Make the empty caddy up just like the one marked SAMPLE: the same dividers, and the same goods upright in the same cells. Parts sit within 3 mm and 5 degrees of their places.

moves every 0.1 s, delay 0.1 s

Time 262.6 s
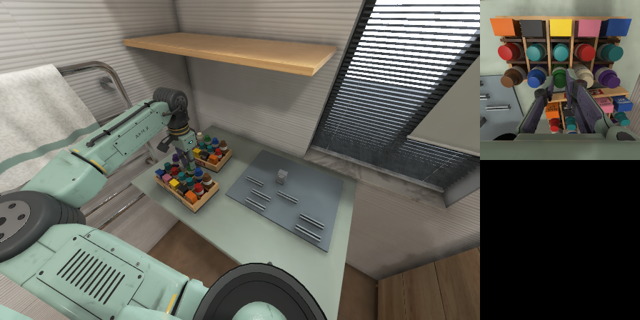C544 R452609360500600500420500560020e421561276

hold
R500500500500500500510
hold
hold
hold
R500499500
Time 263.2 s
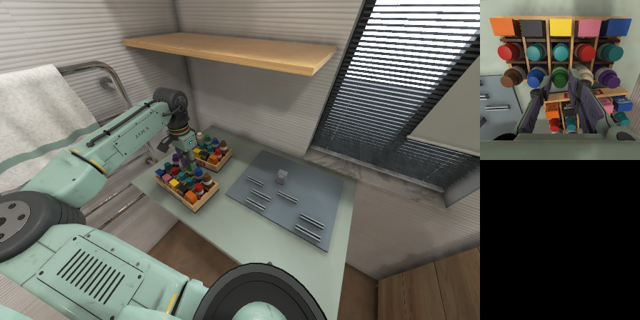C544 R452609360500600500420500560030e421561276

R500494500
R500487499500500500540
R499477498500500500540
R497470496500500500540e503484497
R492471488500500500540e500485488
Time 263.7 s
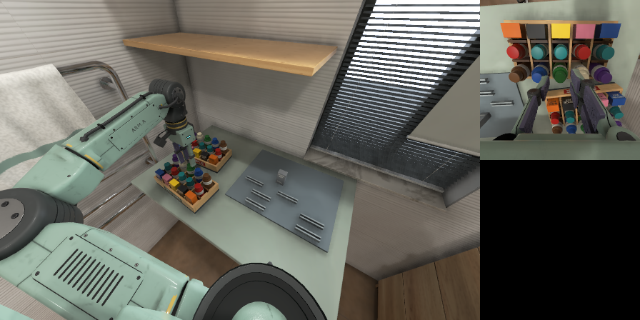C544 R452601359500600500420500560041e422558276

R486477479500500500540e496490479
R482483473500501500540e494494472
R481486469500500500540e494496469
R481484469499500500540e495496470
R482480472499500500540e499487471
